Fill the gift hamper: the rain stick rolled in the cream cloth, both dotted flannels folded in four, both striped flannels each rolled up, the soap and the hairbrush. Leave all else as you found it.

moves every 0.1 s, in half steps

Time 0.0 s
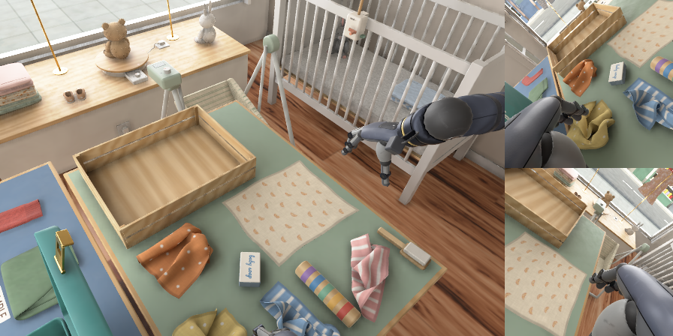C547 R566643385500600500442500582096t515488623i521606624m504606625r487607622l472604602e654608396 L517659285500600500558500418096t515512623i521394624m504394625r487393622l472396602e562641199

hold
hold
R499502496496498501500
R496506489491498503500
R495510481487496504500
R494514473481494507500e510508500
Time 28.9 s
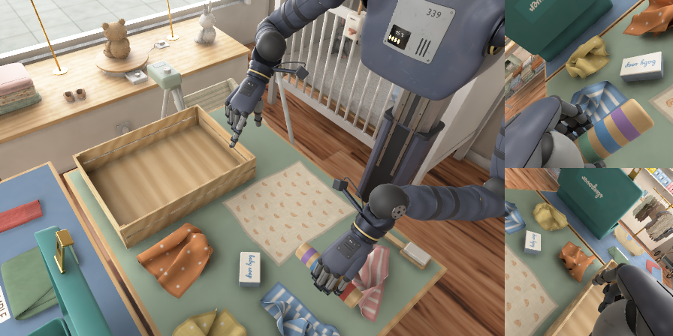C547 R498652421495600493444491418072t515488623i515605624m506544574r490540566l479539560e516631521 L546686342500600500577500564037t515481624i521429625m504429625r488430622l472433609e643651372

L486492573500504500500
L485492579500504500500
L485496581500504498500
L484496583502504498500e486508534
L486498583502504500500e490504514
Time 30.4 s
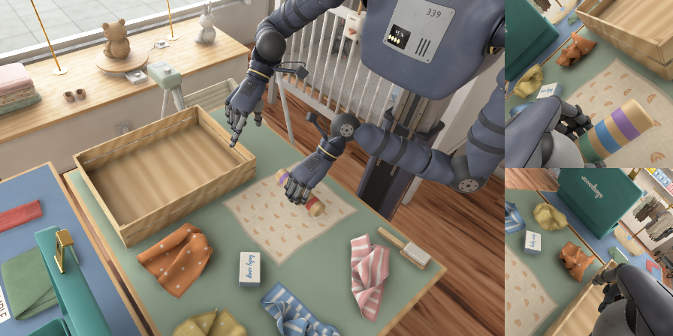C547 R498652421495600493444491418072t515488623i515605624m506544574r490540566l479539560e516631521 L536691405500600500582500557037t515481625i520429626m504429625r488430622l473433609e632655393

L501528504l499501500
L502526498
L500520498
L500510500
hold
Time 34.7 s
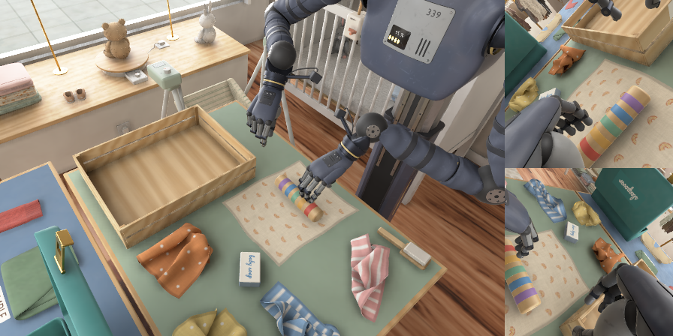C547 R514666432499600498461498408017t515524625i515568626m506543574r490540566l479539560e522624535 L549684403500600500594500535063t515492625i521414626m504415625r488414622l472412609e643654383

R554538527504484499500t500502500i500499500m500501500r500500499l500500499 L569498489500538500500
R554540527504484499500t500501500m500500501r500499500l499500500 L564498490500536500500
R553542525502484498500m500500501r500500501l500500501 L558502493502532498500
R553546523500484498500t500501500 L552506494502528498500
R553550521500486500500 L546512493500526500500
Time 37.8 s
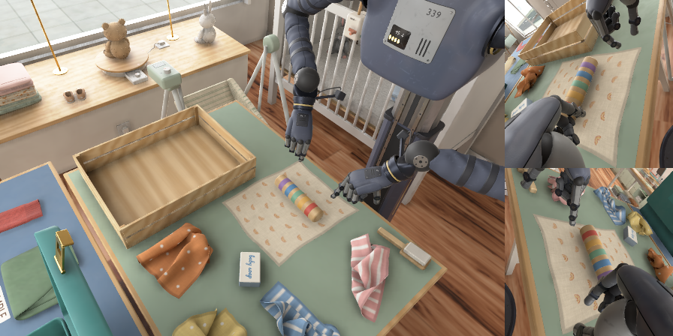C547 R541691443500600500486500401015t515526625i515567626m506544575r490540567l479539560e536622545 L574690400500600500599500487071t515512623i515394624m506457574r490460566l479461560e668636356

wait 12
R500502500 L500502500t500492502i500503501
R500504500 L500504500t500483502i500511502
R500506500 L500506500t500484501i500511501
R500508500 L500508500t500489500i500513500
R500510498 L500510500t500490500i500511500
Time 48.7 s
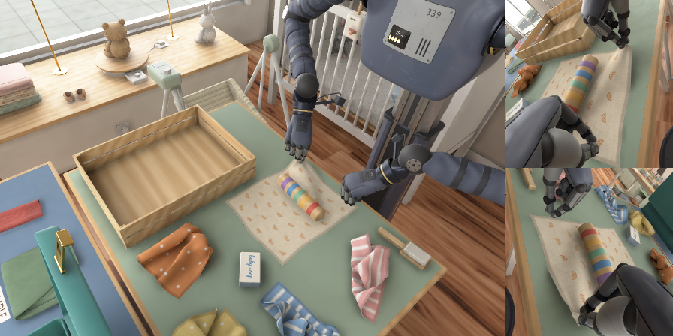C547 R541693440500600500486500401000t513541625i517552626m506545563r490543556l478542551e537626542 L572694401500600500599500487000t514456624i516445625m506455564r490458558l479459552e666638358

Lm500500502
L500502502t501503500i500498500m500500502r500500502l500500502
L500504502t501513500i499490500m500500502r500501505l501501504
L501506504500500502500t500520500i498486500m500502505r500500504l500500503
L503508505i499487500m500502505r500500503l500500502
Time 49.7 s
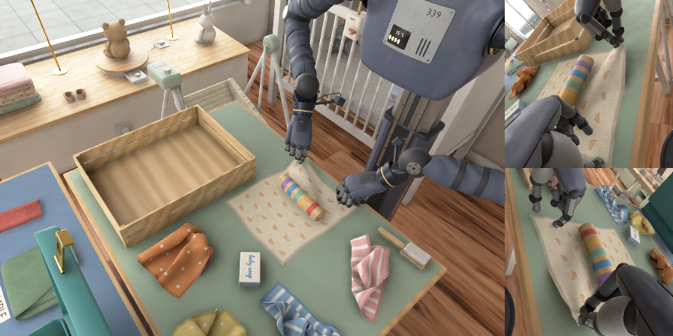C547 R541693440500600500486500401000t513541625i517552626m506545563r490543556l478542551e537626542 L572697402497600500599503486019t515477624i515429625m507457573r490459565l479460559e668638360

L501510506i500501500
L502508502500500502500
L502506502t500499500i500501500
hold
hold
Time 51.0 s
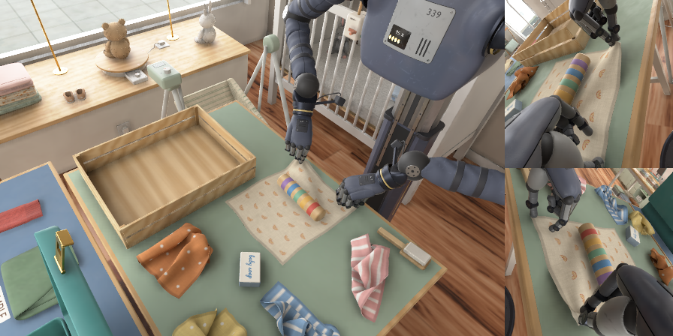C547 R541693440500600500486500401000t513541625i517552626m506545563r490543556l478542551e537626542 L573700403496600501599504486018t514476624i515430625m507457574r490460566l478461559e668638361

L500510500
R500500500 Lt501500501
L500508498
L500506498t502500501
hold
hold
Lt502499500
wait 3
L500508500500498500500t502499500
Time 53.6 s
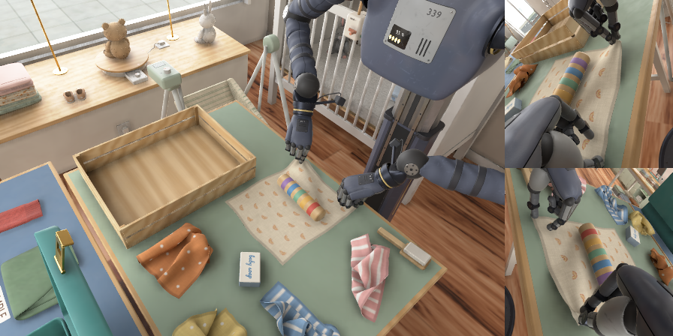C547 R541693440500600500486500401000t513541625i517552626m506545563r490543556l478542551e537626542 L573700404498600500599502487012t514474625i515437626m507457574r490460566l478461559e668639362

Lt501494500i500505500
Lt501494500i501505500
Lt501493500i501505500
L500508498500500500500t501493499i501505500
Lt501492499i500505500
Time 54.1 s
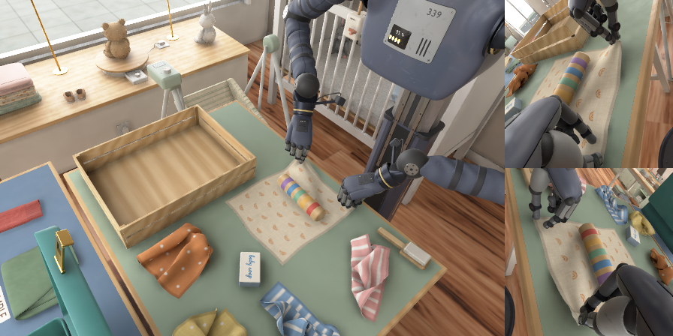C547 R541693440500600500486500401000t513541625i517552626m506545563r490543556l478542551e537626542 L573700404498600500599502487005t514470625i516444626m507457574r490460566l478461559e667639362

Lt501492499i500505500
Li501506499
Lt501494500i501506499
Lt501494500i501505499
Lt500494500
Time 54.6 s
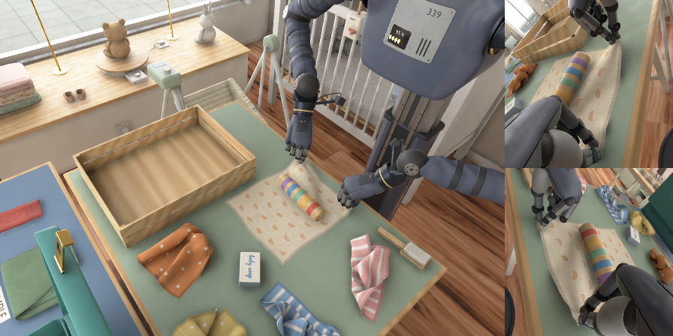C547 R541693440500600500486500401000t513541625i517552626m506545563r490543556l478542551e537626542 L573700403498600500599502487000t515464625i517451625m507457574r490460566l478461559e668639362

Lt500493499
L498510500t500491499
hold
L500508498t501490498
hold
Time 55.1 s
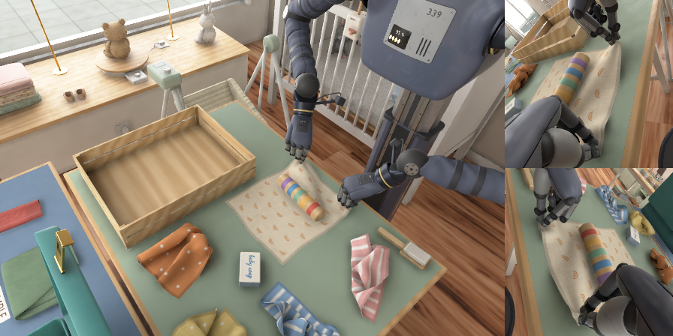C547 R541693440500600500486500401000t513541625i517552626m506545563r490543556l478542551e537626542 L573700404498600500599502487000t514460626i517449625m507457574r490460566l478461559e667639362

Lt502488496i501508497m500500498r500500498l500500498
Lt502486495i502512496m500500497r500500497l501500497
Lm500500497
Lt502487495m500500497r500500497l501499497
Lm500500497r500500497
Lm500500497l500500498
Lm500500497r500500497l500500498
L498508498m500500497l500500498
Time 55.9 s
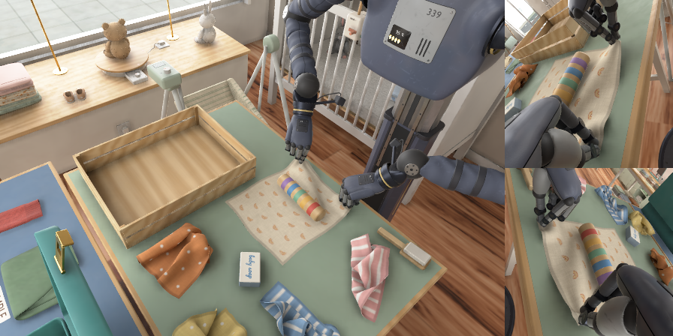C547 R541693440500600500486500401000t513541625i517552626m506545563r490543556l478542551e537626542 L573700404498600500599502487000t514459625i518450625m507457568r490460560l479460554e668639362

Lm500500497r500499497l500499498
Lm500500497l500499498
Lm500499498
Lm500499498r499499499l500499499
Lm500499499
Lr499499499
Lr500499499
hold
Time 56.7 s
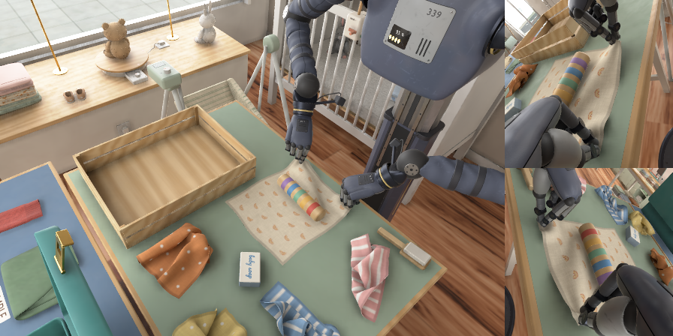C547 R541693440500600500486500401000t513541625i517552626m506545563r490543556l478542551e537626542 L573700404498600500599502487000t514459625i518450625m507455563r490458556l478458551e668639362

hold
L500506498
Lr500499500
hold
L498508500
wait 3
L498498498
L499494496
L497490495500500498500
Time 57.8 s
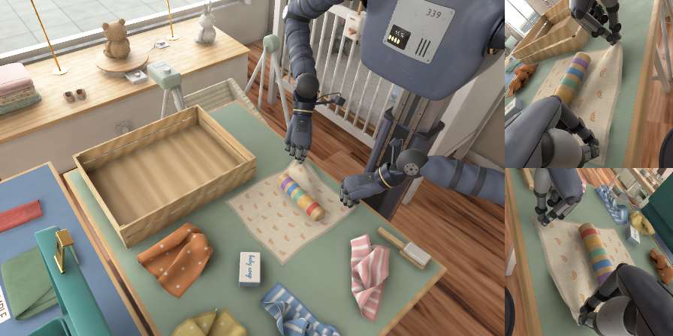C547 R541693440500600500486500401000t513541625i517552626m506545563r490543556l478542551e537626542 L572699403498600500599502487000t514459625i518450625m507455563r490457556l478458551e667639362

L499486496
L498484498
L498486498
L498492498t502492498i500505498m500500502r500501502l500501501
Lm500501504r500501503l501501503
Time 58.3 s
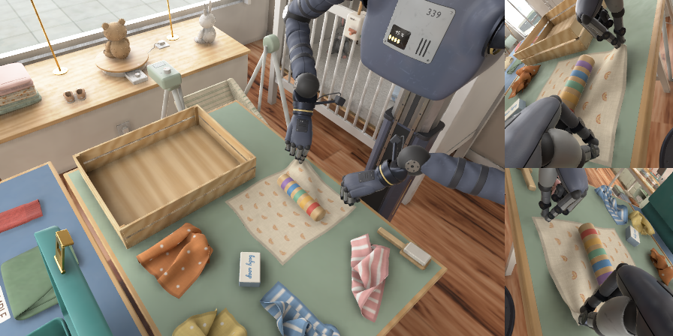C547 R541693440500600500486500401000t513541625i517552626m506545563r490543556l478542551e537626542 L572696402499600500599501487000t514459625i518450625m507455563r490457557l478458551e667639360

Lr500501503
L500500500t501494498i500504499m500500503r500501502l501501502
Lm500500502r500501502l500501501
Lt501496498i500503499l500500501
L498502502500502500500t502505500i500495501m500500503r500500502l500500502
L497504504500504500500t501518500i499482501m500500505r500501504l501501503
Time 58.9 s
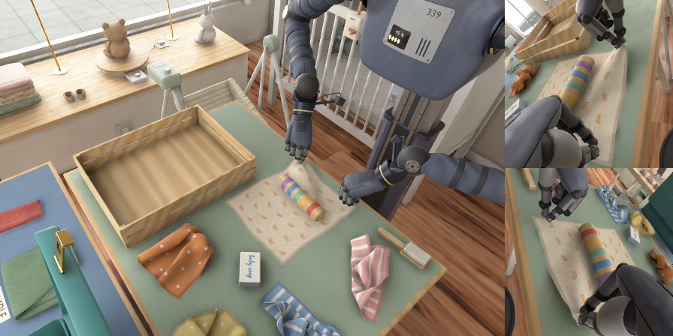C547 R541693440500600500486500401000t513541625i517552626m506545563r490543556l478542551e537626542 L572696402499600500599501486000t514460625i517447626m507456569r490459561l479460555e667639360

L495504503500504500500t501523499i499476500m500500506r500501505l501502503
L495506503500504498500t500519499r500501503l500501503
L493508505500506498500i499490499r500500502
L493508505500508500500
L493506505500506500500
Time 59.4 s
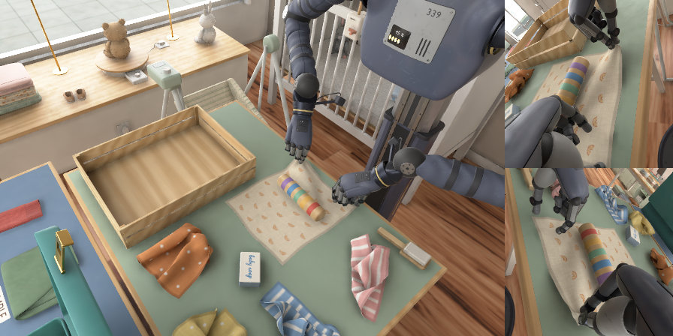C547 R541693440500600500486500401000t513541625i517552626m506545563r490543556l478542551e537626542 L570698404500600500598500481028t515483624i515423626m507456575r490460566l479461559e664640359

L495506505500504500500t500500501
L497506504500504500500
L498504502500504500500
hold
hold
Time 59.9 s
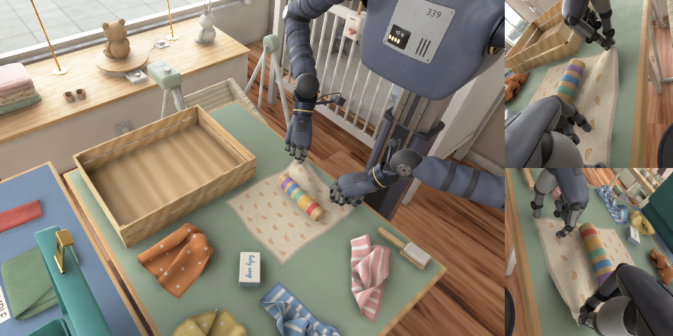C547 R541693440500600500486500401000t513541625i517552626m506545563r490543556l478542551e537626542 L569699404500600500598500478028t515483625i515423626m507456575r490460566l479461559e662640359

hold
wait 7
L500506500
L500510500
L500510500
L502512500
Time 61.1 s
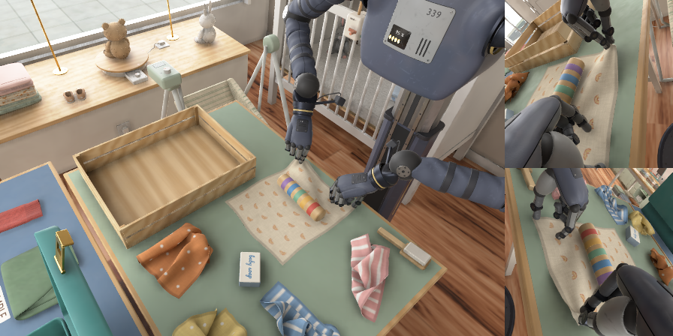C547 R541693440500600500486500401000t513541625i517552626m506545563r490543556l478542551e537626542 L569700404500600500598500478029t514484625i515423626m507456575r490460566l479461559e662640359

hold
Lt501499500
Lt502498500i500501500
L502510498
hold
Lt502498499
hold
Lt503497500
Lt502498500
hold
Lt500495501i500506500
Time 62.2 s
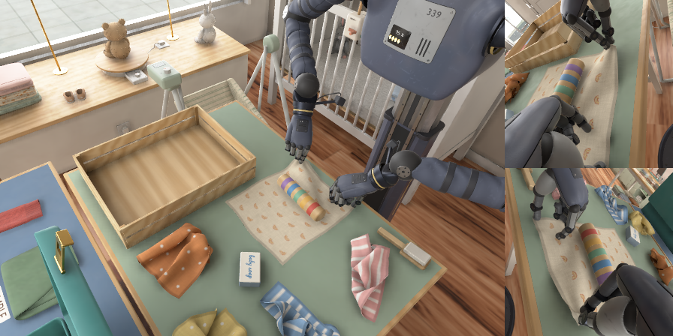C547 R541693440500600500486500401000t513541625i517552626m506545563r490543556l478542551e537626542 L569700405499600500598501478027t515482624i515424626m507456575r490460566l479461559e662640359

hold
L502508498
Lt500495500i500506500
Lt500494500i500506500
Li500507500
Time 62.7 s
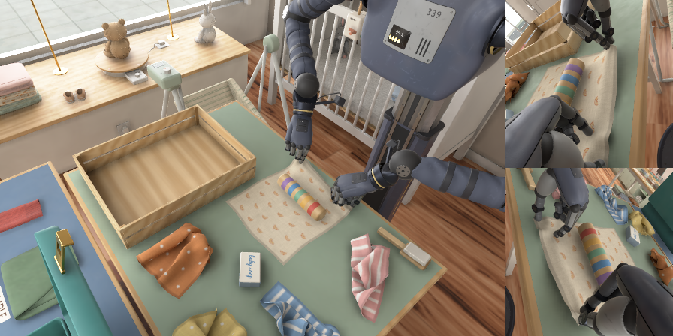C547 R541693440500600500486500401000t513541625i517552626m506545563r490543556l478542551e537626542 L569700405500600500598500478021t515479625i515430626m507456575r490460566l479461559e662640359

L502510498t500493499i501508499
Lt500493499i501508499
Li501508499
L502512498t501496500
Lt500496500i500507500
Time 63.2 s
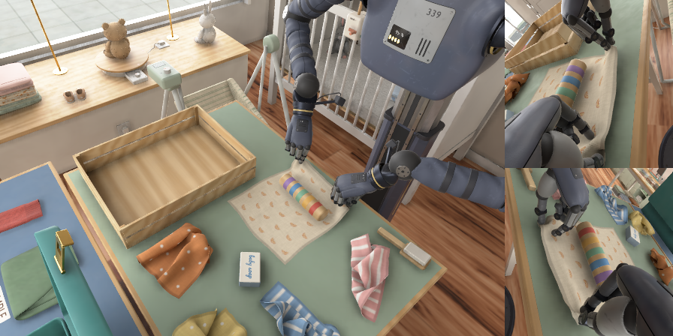C547 R541693440500600500486500401000t513541625i517552626m506545563r490543556l478542551e537626542 L569700405499600501598501478011t515472624i515436626m507456575r490460566l479461559e662640359

Li500501499
Lt500496500i500501499
L507512497t500496500
Lt500496500i500501500
Lt500496500i500501500
Lt500495500
hold
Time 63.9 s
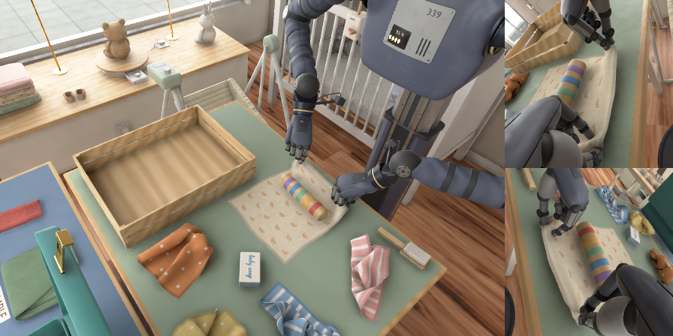C547 R541693440500600500486500401000t513541625i517552626m506545563r490543556l478542551e537626542 L569700405499600500598501478005t514465624i515435626m507456575r490460566l479461559e662640359

Lt500495500
L502510498
Lt500495500
Lt501495500
Lt501495500
Lt501493500
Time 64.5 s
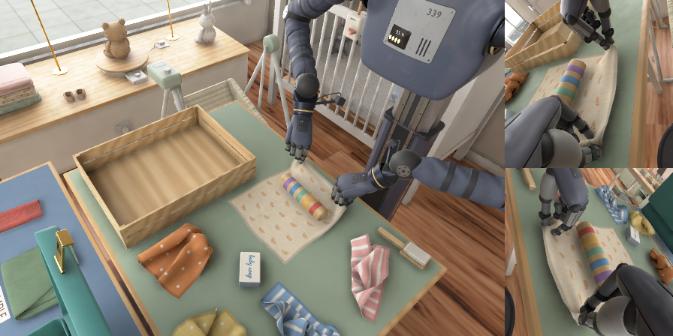C547 R541693440500600500486500401000t513541625i517552626m506545563r490543556l478542551e537626542 L569700405500600500598501478000t514461625i515436626m507456575r490460566l479461559e662640359

L500510498t501493499
Lt501493499i500502500
L500508498t501492497i501508498m500500499r500500499
L500508498t502489496i502513497m500500497r500500497l501499498
L500508498t501488495i502514496
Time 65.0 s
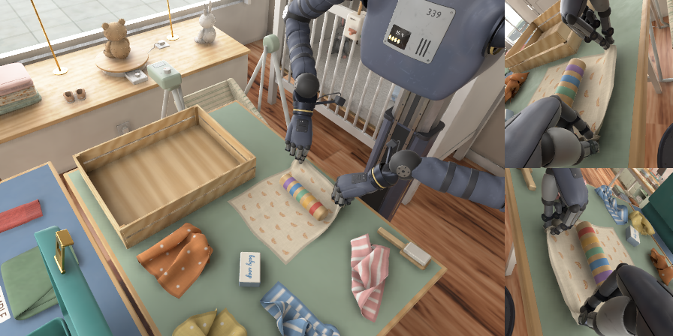C547 R541693440500600500486500401000t513541625i517552626m506545563r490543556l478542551e537626542 L569700405500600500598500478000t515454624i515438625m507456574r490460566l479461559e662640359

L502510498m500500497r500500497l501499497
Lm500500497r500500497
Lm500500497l500500498
Lm500500497r500500497l500500498
L502512498m500500497l500500498
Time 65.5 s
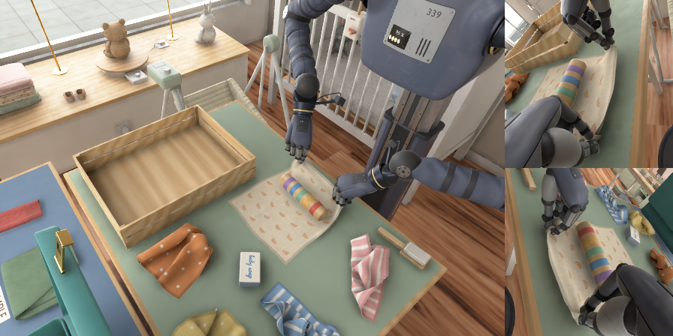C547 R541693440500600500486500401000t513541625i517552626m506545563r490543556l478542551e537626542 L569700405499600500598501478000t515454624i516440625m507456568r491460560l479460555e662640359

Lm500500497r499500497l500499498
Lm500500497l500499498
L502510498m500500497r500499498l500499498
Lm500500497l500499498
Lm500499498r500499499
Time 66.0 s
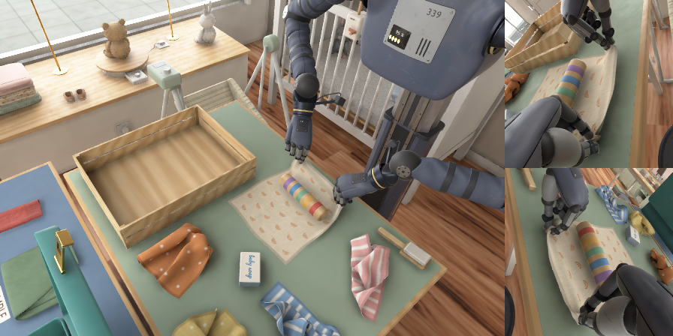C547 R541693440500600500486500401000t513541625i517552626m506545563r490543556l478542551e537626542 L569700405499600500598501478000t515454624i516440625m507456564r490459557l478459552e662640359

Lr499499499
hold
Lr500499499
Lr500498499
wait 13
Rt503517494i503484493 L503504496t501487496i502514496
R498500500t503518494i503482493 L501498496498498498500t502486495i503515495
R496498497 L499488494498494498500
R496494497t503518494 L497478493500494498500t502485494i503516494
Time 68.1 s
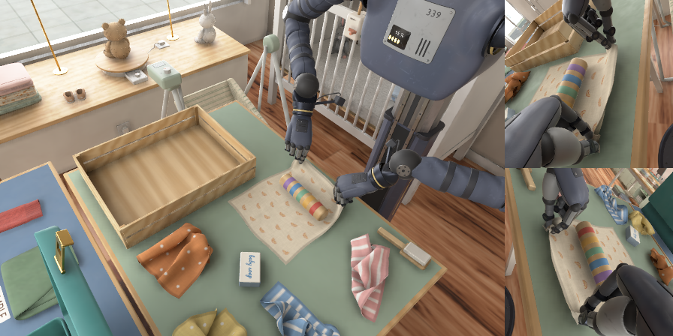C547 R540693440500600500486500401000t514541625i517552626m506545563r490543556l478542551e537626542 L569699404500600500598500480000t515454624i516439626m507455563r490457556l478458551e662640360

R497492495 L493472493500494498500
R493490495502500498500 L491472490
R491488492 L489472490
R491486492 L488472488500498498500
R489484490503500496500 L484472485503498496500
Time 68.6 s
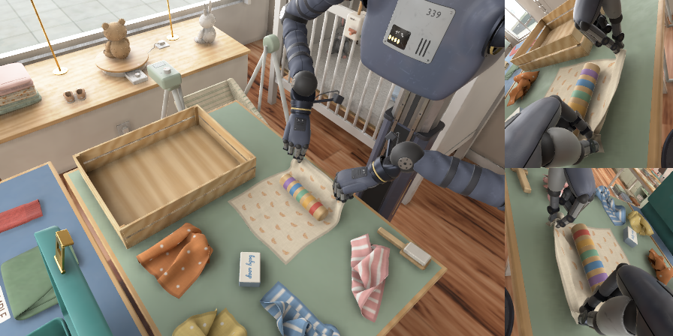C547 R539690438501600501486501401000t514541626i518552626m506545563r490543556l478542551e535626541 L567692401501600500599499483000t515454624i517439626m507455563r490457556l478458551e661640358

R486480488503500494500 L484474485503500494500
R482478485505500493500 L481476483505500495500
R481480483505500493500 L479478482505500493500
R481482483508500491500 L477482482508500491500
R479486482508500489500 L477486480508500489500
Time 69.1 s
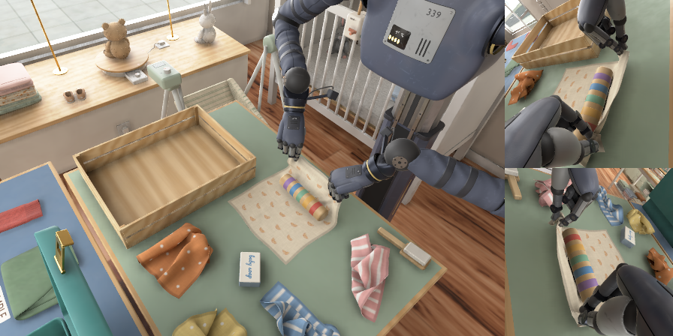C547 R534685435507600505487506401000t514541626i518552626m506545563r490543556l478542551e527628535 L562685397507600505598494483000t515454624i517439626m507455563r490457556l478458551e653640353

R475490480508500487500 L475488478508500487500
R471492477510500486500 L473490477510500486500
R471496477513500484500 L471496477513500484500
R471500477513500484500 L471500479513500482500
R475504480513500484500 L473504479513500482500
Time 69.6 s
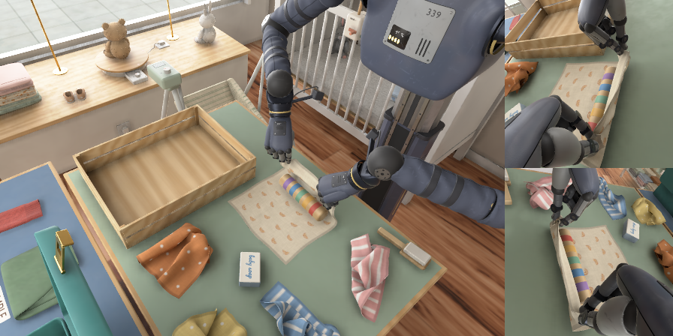C547 R528683429520597515488518402000t514541626i518551626m506545563r490543556l478542551e519631525 L555684392521597515597482482000t515454624i517439626m507455563r490457556l478458551e642639348

R477506482513500484500 L477506482513500484500
R482508487510500486500 L482506487510500487500
R487506490506500491500 L487504490506500491500
R495502495503500494500
hold
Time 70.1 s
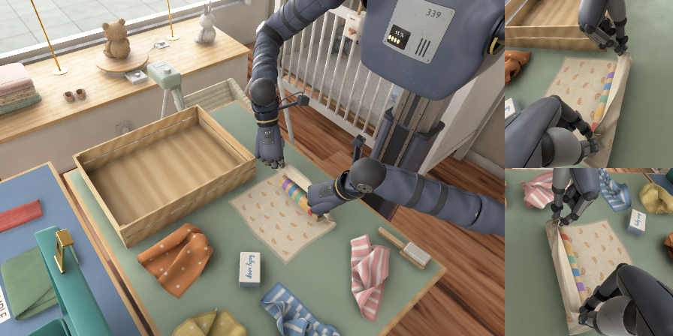C547 R524685426530592523491527404000t513542625i518551626m506545563r490543556l478542551e515633518 L551685389531593522594474480000t515454624i517439626m507455563r490457556l478458551e635638347

R500500500
hold
hold
R496500497502500498500 L496502497502500498500
R493502495503500496500 L493502493505500495500
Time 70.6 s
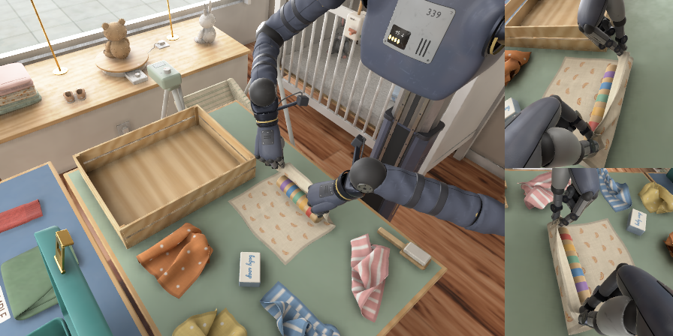C547 R524685426531592523491527404000t513542625i518551626m506545563r490543556l478542551e515633517 L552685389531593522594474480000t515454624i517439626m507455563r490457556l478458551e635638347

R489504490505500495500 L489504490505500493500
R486504488505500493500 L486504488505500493500
R484506485508500491500 L484506487506500491500
R484508485508500491500 L484508485508498491500
R482508485508500491500 L484510485508498489500
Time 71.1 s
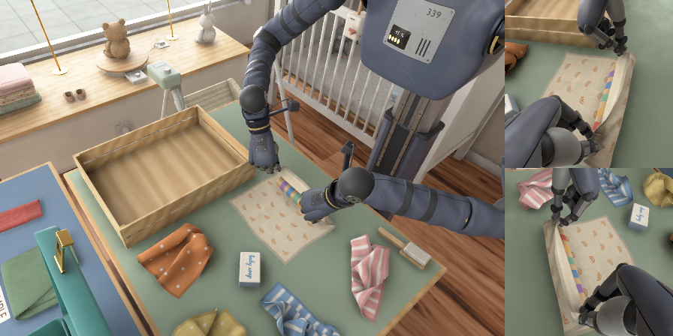C547 R521686423537588529493533406000t513542625i518551626m506545563r490543556l478542551e513634511 L548686386537588528592468479000t515454624i517439626m507455563r490457556l478458551e629638347

R482508485508500491500 L484508485508500491500
R484512487508500489500 L484510487506500491500
R484514487508500491500 L484514487506500491500
R486516488506500491500 L484516487508500491500
R486516488506500491500 L486516488508500491500
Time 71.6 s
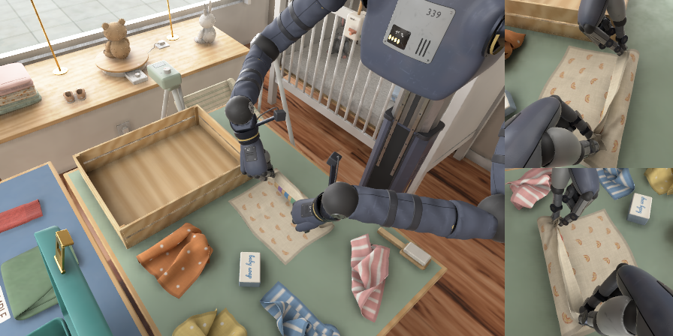C547 R517689419545583534497540408000t513542625i518551626m506545563r490543556l478542551e511636503 L544689382545583534589461476000t515454624i517439626m507455563r490457556l478458551e622638347

R487516490505502493500 L488516488505500493500
R489518492507500493500 L491518490505500493500
R491518492505500493500 L493518495505500493500
R493516493505500495500 L493516493503500494500
R497514495503500496500 L495514495503500496500
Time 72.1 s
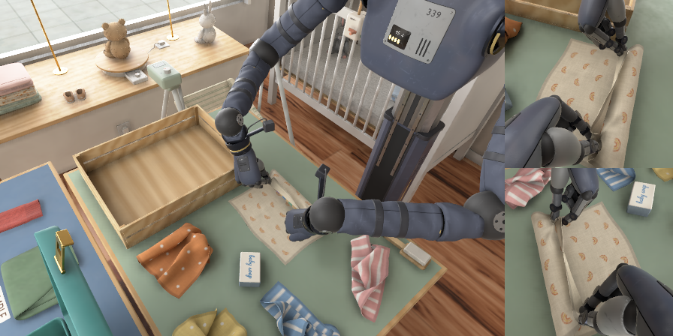C547 R514694417550577538499545411000t513542625i518551626m506545563r490543556l478542551e510637496 L542693380550578538586457474000t515454624i517440626m507455563r490457556l478458551e617638349

R496510497502500498500 L498512498503500496500
R498506500
L500502500
hold
hold
R500500500500500498500 Lt501485495
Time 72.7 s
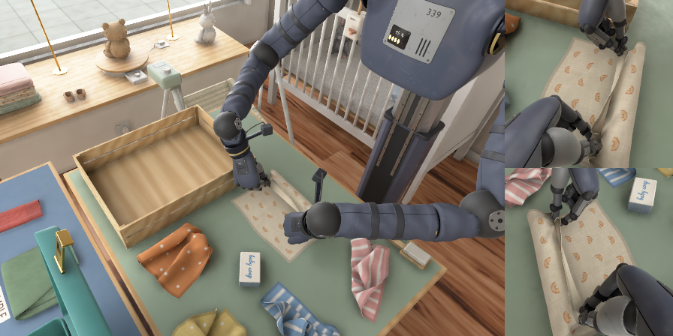C547 R514695417551577539500546411000t513542625i518551626m506545563r490543556l478542551e510638495 L541695380552576539586455474000t515454624i517440626m507455563r490457556l478458551e615638349

Rt503510496i501490496m500500502r500499502l500499501 Lt501493497i501511496m500500502r500501502l500501501
Rt502496499i498505500m500499507r500499504l501499503 Lt500508500i499501499m499501504r500501504l501501503
Rt502487499i497517501m500499507r500496507l501497506 Lt501513500i499495500m499502509r500504507l501502507
Rt502488499i497518500m500500506r500498508l501498507 Lt500519499i499493500m500501505r500502507l500501505
Rt501490499m500500505r500499505 Lt500514500r500501505
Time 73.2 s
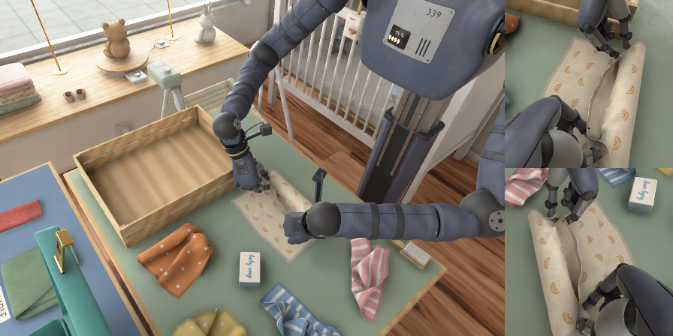C547 R514695417552576539500546411007t515531625i515563626m506544570r490540563l479539557e510638495 L541695380552576539586455474004t516466624i516436625m506457570r490460563l479460557e615638349

Rt500496500i499504499m500500502r500501503 Lt499507500m500500502r500499503l500500502
Rm500500502r500500501l500500501 Lr500500502
Ri500499500r500500501
Lm500500502l501500501
Lm500500502
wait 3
R496496497 L496496497
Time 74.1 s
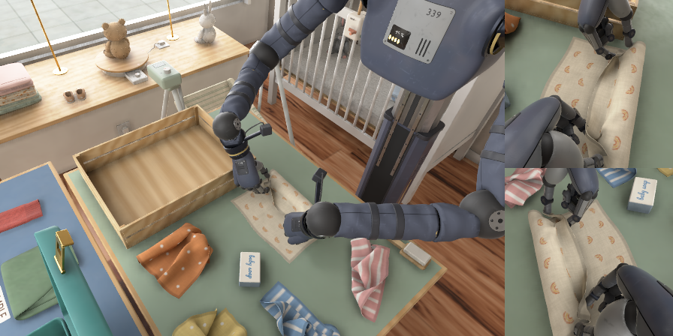C547 R514695417552576539500546411013t515527625i515567625m507544574r490540566l479539559e510638495 L541695380552576539586455474013t515473624i515433625m506457574r490460566l479461559e615638349

R492494497 L493494495
R487490494 L487490490
R485488491 L486488488
R485482491 L486484488
R488480496500500502500 L489482492
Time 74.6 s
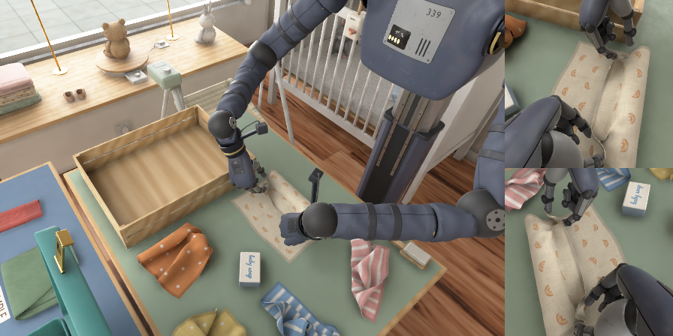C547 R511692415552576539500546411013t515527625i515567625m507544574r490540566l479539559e508637493 L538692377552576539586455474013t515473624i515433625m506457574r490460566l479461559e613636348

R494476501499502504500 L497480493500500502500
R499474504497504508500 L503476494497500506500
R503472507494506513500 L507476493492500509500
R507470507491508519500 L511476494490500513500
R511468510490512527500 L513474492487500518500
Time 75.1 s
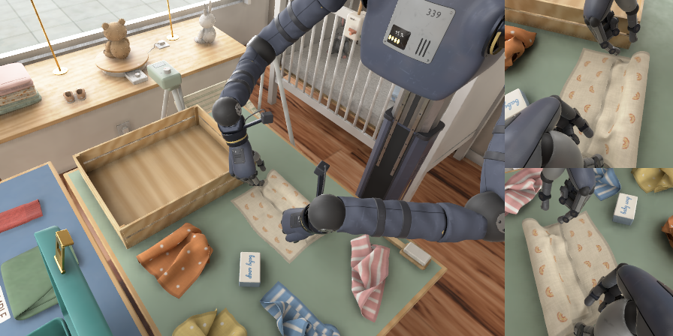C547 R510686416546582534492541409013t515527625i515567625m507544574r490540566l479539559e508635499 L539686375547581535588460476013t515473624i515433625m506457574r490460566l479461559e616635346

R514466512487514530500 L516472490484500522500
R518468515485514532500 L516472490484500522500
R520470515487514530500 L518476491484500522500
R518474513490512525500 L513480492487500518500
R515482509491508519500 L511486494492500513500
